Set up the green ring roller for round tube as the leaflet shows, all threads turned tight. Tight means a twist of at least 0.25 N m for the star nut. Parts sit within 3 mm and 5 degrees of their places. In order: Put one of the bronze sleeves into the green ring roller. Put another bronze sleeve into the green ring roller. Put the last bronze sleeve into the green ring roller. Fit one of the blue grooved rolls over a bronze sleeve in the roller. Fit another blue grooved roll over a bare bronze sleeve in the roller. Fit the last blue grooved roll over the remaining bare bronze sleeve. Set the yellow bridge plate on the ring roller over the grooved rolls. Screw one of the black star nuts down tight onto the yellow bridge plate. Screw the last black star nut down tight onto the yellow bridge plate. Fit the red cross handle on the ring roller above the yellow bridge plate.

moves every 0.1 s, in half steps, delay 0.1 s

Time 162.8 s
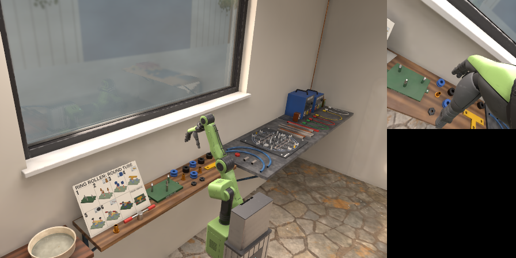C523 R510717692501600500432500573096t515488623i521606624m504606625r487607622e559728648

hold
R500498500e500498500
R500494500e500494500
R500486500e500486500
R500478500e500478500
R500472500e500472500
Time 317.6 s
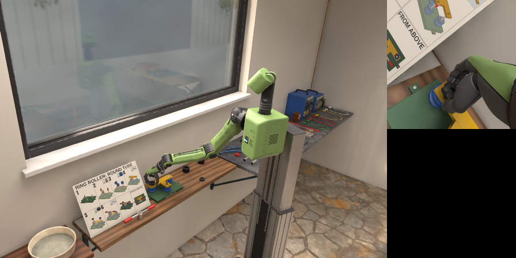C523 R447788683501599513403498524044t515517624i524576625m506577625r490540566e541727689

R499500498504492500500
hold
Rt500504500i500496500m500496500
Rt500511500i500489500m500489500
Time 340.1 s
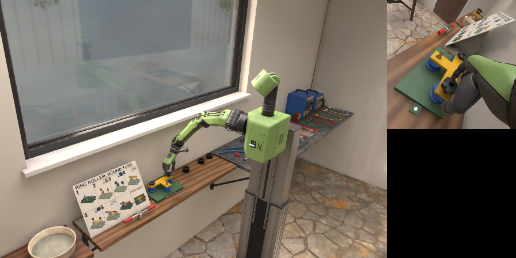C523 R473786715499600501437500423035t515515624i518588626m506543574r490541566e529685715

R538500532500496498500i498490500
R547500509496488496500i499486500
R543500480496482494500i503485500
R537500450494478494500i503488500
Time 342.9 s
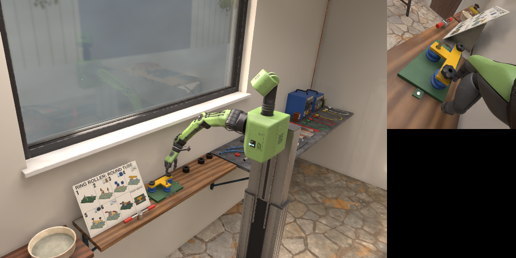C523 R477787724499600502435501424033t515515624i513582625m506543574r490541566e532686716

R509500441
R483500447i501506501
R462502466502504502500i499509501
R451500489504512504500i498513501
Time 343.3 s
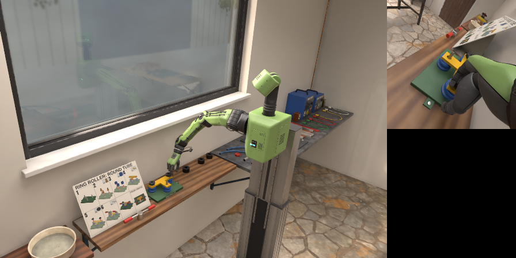C523 R481787714501600499442500418025t515515624i517567624m506543574r490541566e531684717

R456498500504512504500i498514501
R468494504502508502500i497506499
R480494499500504500500i497501499
R488492495500504500500i499498500
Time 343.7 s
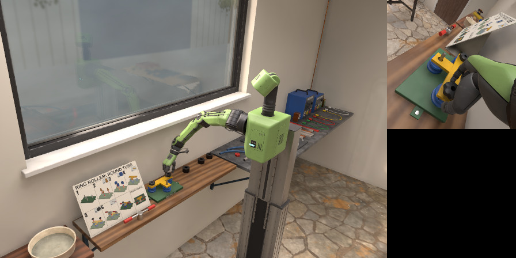C523 R473787712500600500438500422032t515515624i516582626m506543574r490541566e529684715

Ri500496500
R500496496
R498500498
hold
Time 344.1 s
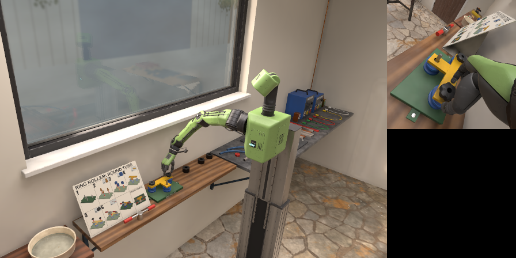C523 R472786712500600500436500423031t515515624i515579625m506543574r490541566e528684715

R502502502
R511506509500502500500
R515510519502504502500
R508508532502508502500
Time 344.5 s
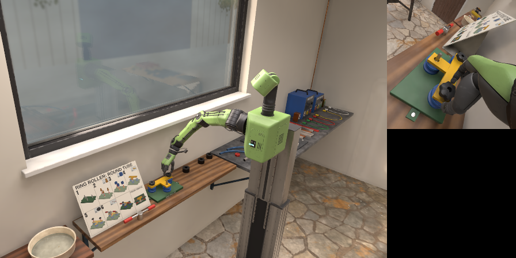C523 R472787712500600500436500423031t515515624i515579625m506543574r490541566e528684715

R500504540502510504500i500496500
R506502544502508502500i500492500
R520502541i500490500
R535500526500494498500i501489500
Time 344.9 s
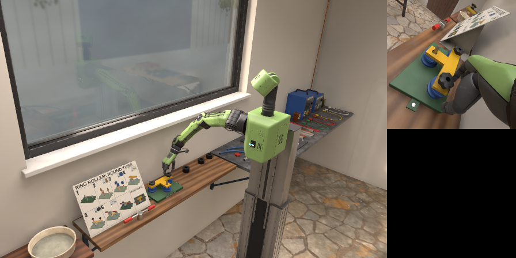C523 R473788720498600502432500427034t515515624i514584625m506543574r490541566e531687715

R543498510498488496500i502490500
R541498486496484494500i503492500
R530498466496482494500
R511500455496486496500i502502501
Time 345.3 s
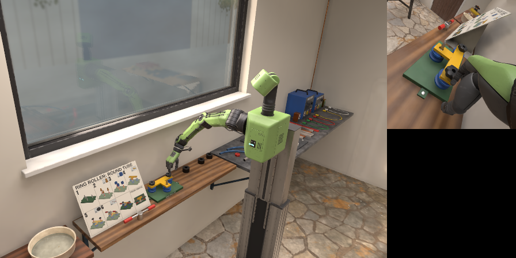C523 R480788722500600500437500422027t515515624i515571625m506543574r490541566e533686717

R495500454498490496500i501505501
R478500461500498500500i500509501
R466500474502506502500i499512501
R458500492504512504500i498514501
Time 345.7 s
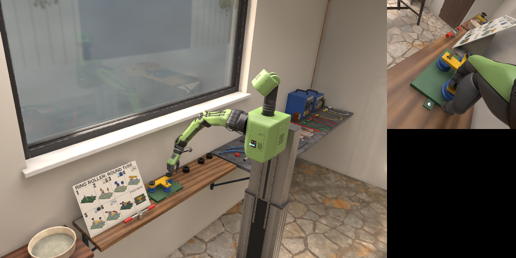C523 R480788714502600498442500419025t515515624i518567625m506543574r490541566e531684717

R455498515506516506500i497515501
R460500536506518506500i496510500
R475504547504518504500i496501499
R484504529504514504500i497497499
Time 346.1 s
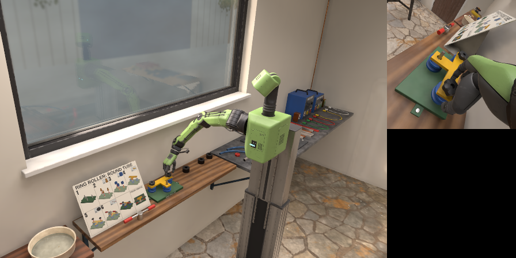C523 R473787715499600501435500424035t515515624i517586626m506543574r490541566e529685715

R486498505502510504500i498495500
R491494480500500502500i500495500
R496492470498492498500i501495500
R502492468498486496500
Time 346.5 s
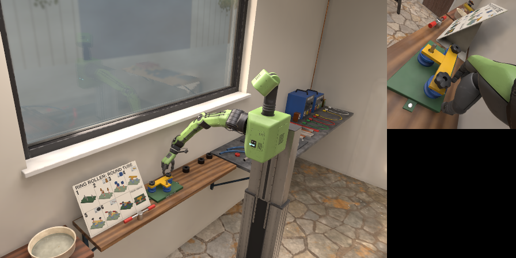C523 R470787717497600502430500428033t515515624i514582625m506543574r490541566e530686715

R506492472498486494500
R507494482
hold
hold
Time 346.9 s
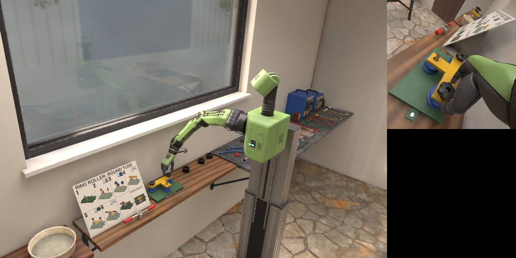C523 R471786712500600501436501423031t515515624i515579625m506543574r490541566e527683715

hold
R521508489498492498500
R543512482496486496500
R554510493496484496500
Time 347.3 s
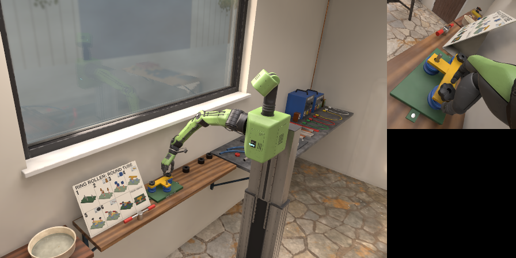C523 R472787711501600500438501422031t515515624i515579625m506543574r490541566e528683715

R549502511496486496500
R540500532
R528498540
R503500524502504500500
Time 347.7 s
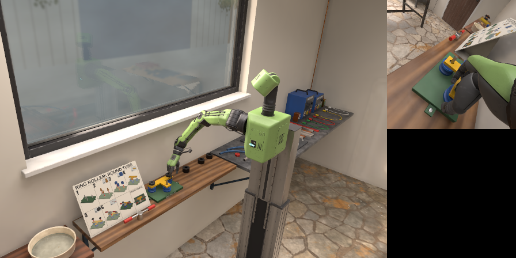C523 R482788712503600498445500416031t515515624i515579625m506543574r490541566e531684717

R480500499502506502500
R467498480502508504500
R463498478502508504500
R457500490504512504500i498507501
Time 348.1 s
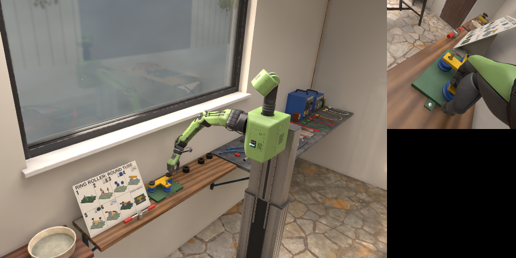C523 R481788714502600499442500419026t515515624i517569624m506543574r490541566e531684716

R450502507504516504500i497514501
R450502529506518506500i495520502
R450502545506520506500i493525502
R486510503500500498500t500503500i490524502 B500500500
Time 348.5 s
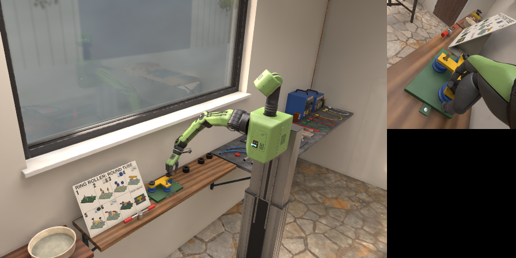C523 R479787714499600499436499423024t515515624i523564624m506543574r490541566e531687716

R484512495i486522500
R480512495i485521499
Ri488521499
hold
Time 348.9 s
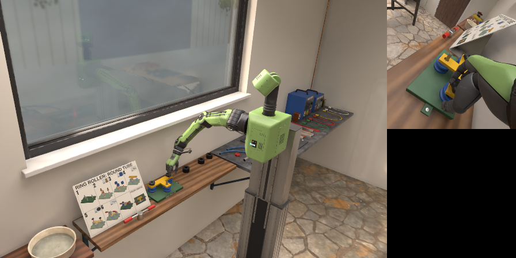C523 R478789713501600498438498421033t515518624i514589625m506543574r490541566e531686716

Ri495496500
R504500500t500507500i501495501m500500499
R506500492498500498500t501518497i504480500m500500497r500500497
R505500482t502528493i505467498
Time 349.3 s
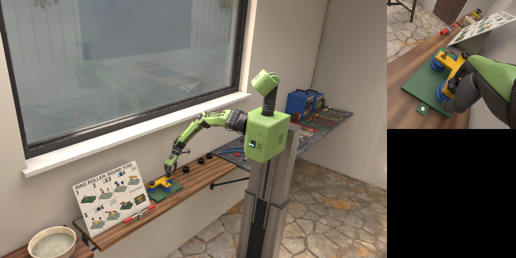C523 R477789713501600498437499423032t515521624i512592625m506543574r490541566e531686716

R503500478498498496500t502527491i505465496m500500497r500500497
R505500486t499482503i501496500m500500502r500500502
R506500498500498498500t498470505
R504500502t498467506i499515501m500500502
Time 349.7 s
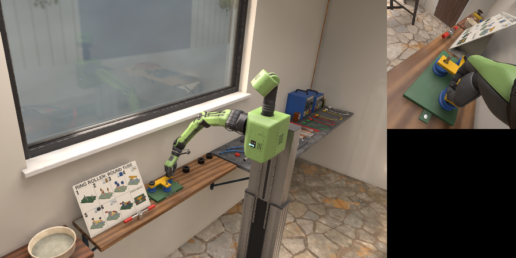C523 R477789709503600497438499422000t517543619i516566624m506543571r490541563e530685716

Rt499487501i499507500m500500501
Rt500499500i500502500
Ri500499500
hold
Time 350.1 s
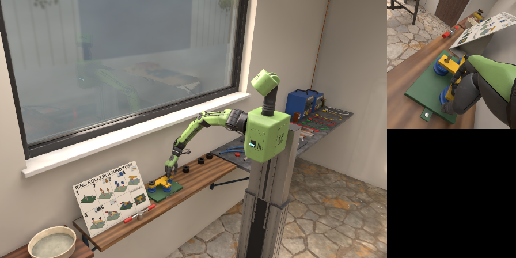C523 R478789710503600497438500422033t515513625i515580625m506543574r490541566e530684716

R500500498i500499500
R500500498
hold
hold
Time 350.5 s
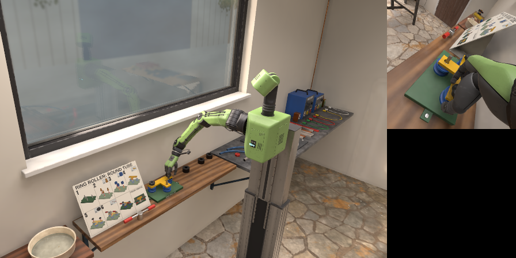C523 R478789709503600497438499422031t515515624i515579625m506543574r490541566e530684716

hold
R496496500502496502500
R490494501504494504500
R484494501504498504500
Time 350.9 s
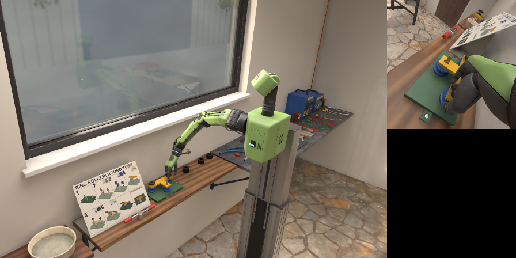C523 R478789709503600497439500421031t515515624i515579625m506543574r490541566e530684716

R480496501502504504500
R478498505502508504500
R482500507502508504500
R488498509502506502500
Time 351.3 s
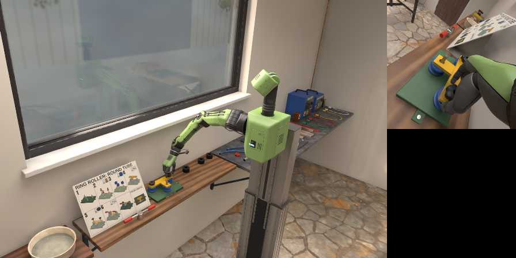C523 R473788710500600500437500422031t515515624i515579625m506543574r490541566e529684715

R494494506500502500500
R496492504
R498492504
R498494502
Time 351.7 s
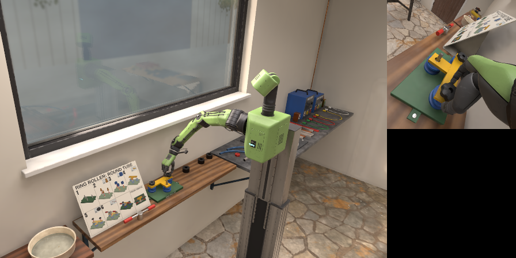C523 R472787711500600500436500423031t515515624i515579625m506543574r490541566e528684715

R500496500500500500500
hold
R502500500
hold
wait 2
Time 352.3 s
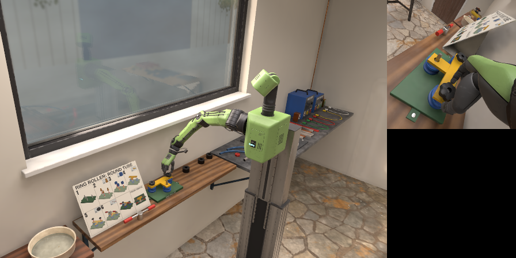C523 R472786712500600500436500423031t515515624i515579625m506543574r490541566e528684715

R502500502
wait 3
Rt500499500i500501500m500500501
Rt500494501i501508501m499501512
Rt500484501i504516501m498510532
